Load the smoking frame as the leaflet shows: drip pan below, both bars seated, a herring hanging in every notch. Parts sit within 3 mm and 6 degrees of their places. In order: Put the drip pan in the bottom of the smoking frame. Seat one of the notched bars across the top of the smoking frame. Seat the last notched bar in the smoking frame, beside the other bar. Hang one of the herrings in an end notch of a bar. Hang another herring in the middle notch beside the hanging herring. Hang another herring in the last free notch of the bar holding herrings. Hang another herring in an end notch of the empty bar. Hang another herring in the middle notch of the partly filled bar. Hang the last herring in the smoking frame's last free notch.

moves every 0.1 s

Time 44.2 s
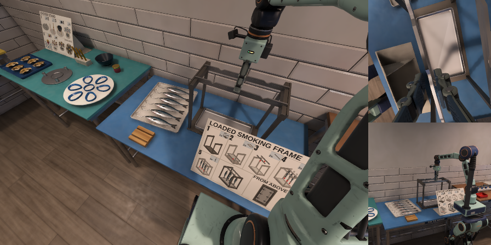C553 R555589366499600498546502589020e555508280 E527553

R500476505
R501482508501499500500
R501491506
R500497502
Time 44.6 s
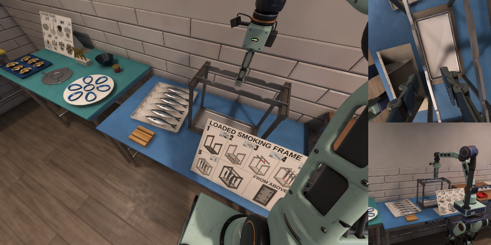C552 R555582368499600499546502589043e555509281 E527553

hold
hold
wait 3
B500502500
B500505500
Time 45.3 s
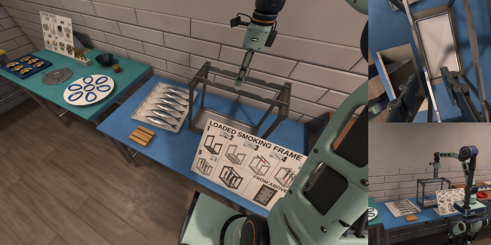C552 R555582369499600499545502589043e555509282 E527553

R499500500 B501509500
B501511500
B501513500
B501516499
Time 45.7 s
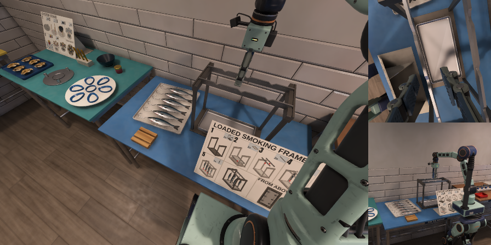C552 R555582369499600499545501589043e555509281 E527553

B502519499
B502521500
B502522500
B502525500
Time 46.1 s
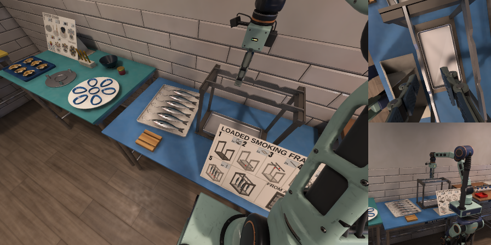C552 R555582369499600499546501589043e556509281 E527553

B502527500
B503529500
B503531499
B503532499
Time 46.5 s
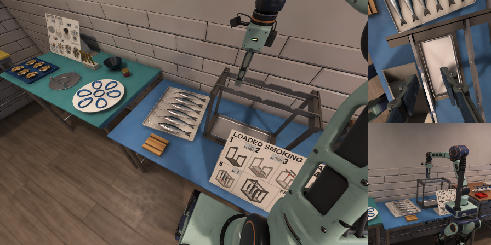C553 R555582368499600499545502589043e556509280 E527553

B503534500
B503535500
B503536499
B503537499
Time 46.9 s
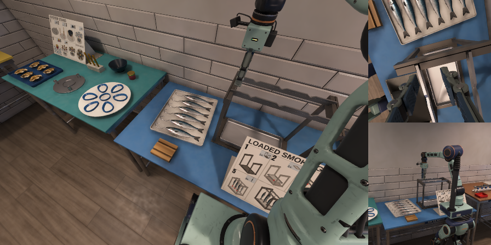C552 R555582369499600499546501589043e556509280 E527553

B503538500
B504539500
B504539500
B503539499
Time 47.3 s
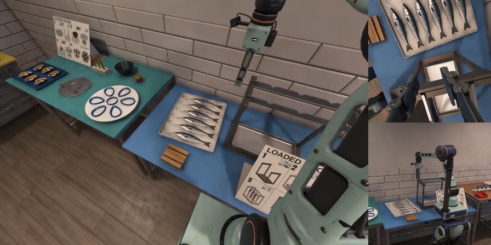C553 R555582368499600499545502589043e557509280 E527553

B503539499
B504539500
B504538500
B503538499
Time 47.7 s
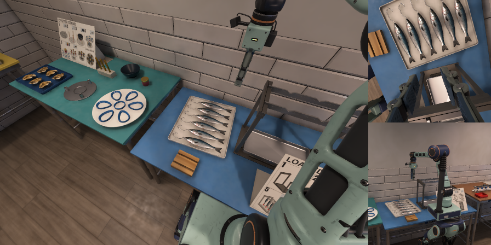C553 R555582368499600499546502589043e556509280 E527553

B503538499
B503536500
B503535500
B503534500
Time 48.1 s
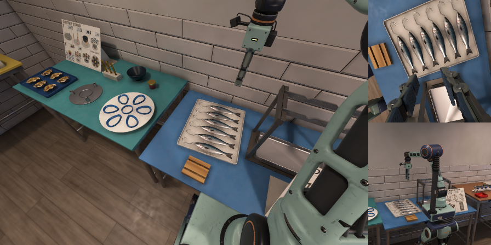C552 R555582369499600499546502589043e556509280 E527553

B503533499
B503531499
B503529500
B502527500
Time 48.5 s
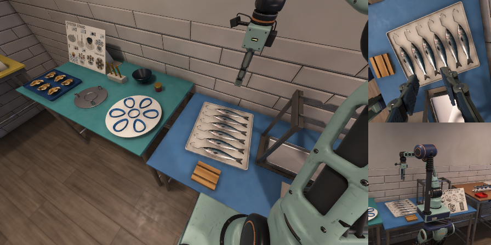C552 R555582368499600499546502589043e556509281 E527553

B502525500
B502523500
B502521500
B502518499
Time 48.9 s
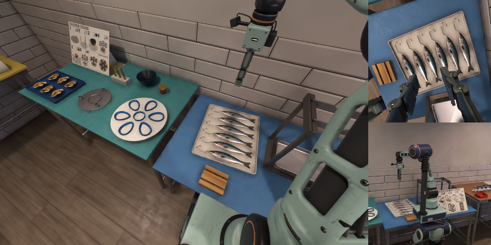C553 R555582368499600499546502589043e556509281 E527553

B502516499
B501514500
B501511500
B501508500
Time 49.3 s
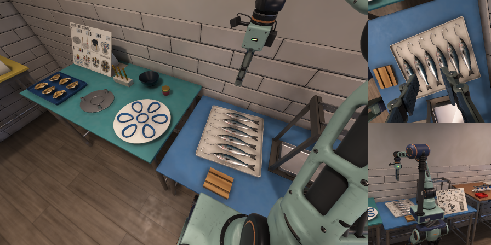C552 R555582368499600499546501589043e555509281 E527553

B500505500
hold
hold
hold
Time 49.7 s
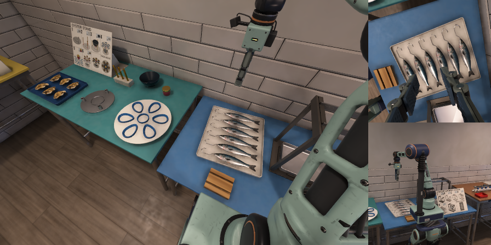C552 R555582369499600499546501589043e555509282 E527553

hold
hold
E497499
E480496
E450491
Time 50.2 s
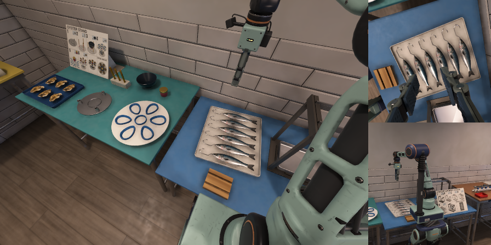C552 R549582371499600499542501591043e552509284 E524552

E416484
E389479
E376477
E379477
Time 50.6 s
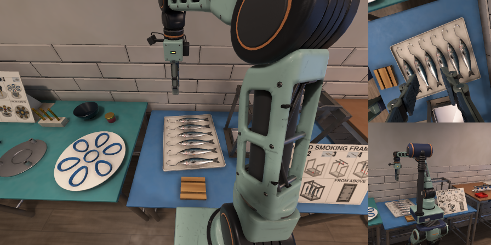C547 R481584377500600498496502600043e523511301 E498547

E400481
E434487
hold
hold
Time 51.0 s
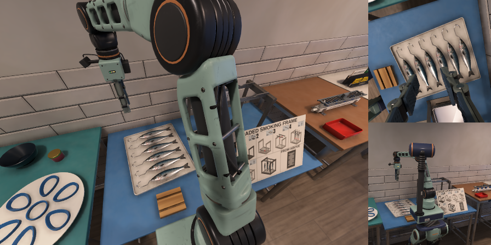C544 R441585365500600498468502595043e503512304 E481544

hold
hold
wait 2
R496511504
R491523509501499501500
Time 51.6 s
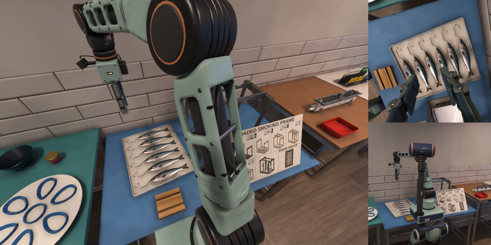C544 R439587365500600499467501595043e501512305 E481544

R486536514502498501500
R483542516502498501500
R481547517502498502500
R481549518502498502500
